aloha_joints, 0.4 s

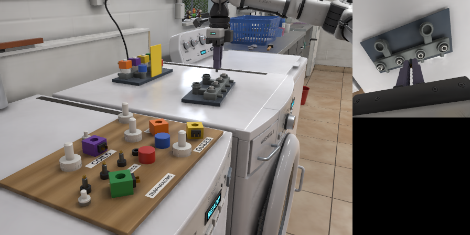R joints 77 100 -80 89 -79 100 12, 703 -283 101, -1 0 -100, 3 -100 0, 7. Torso joints 688. Base. Camera 342 712 317, 43 -83 -36, -89 -46 0
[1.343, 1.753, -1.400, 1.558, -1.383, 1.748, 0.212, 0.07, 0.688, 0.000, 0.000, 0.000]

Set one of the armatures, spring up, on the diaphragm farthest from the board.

[1.344, 1.745, -1.430, 1.343, -1.435, 1.753, -0.083, 0.00, 0.688, 0.000, 0.000, 0.000]
